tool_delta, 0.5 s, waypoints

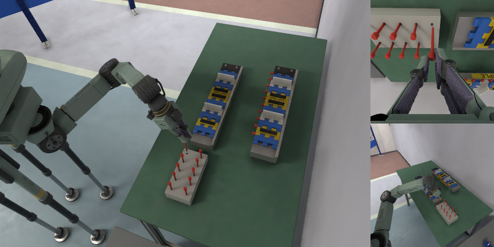R -84 863 556, 39 91 -16, 36 0 93, 11. Base. Camera 1035, -8 81 58, 100 9 0

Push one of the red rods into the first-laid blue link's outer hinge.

R508584461504487438497
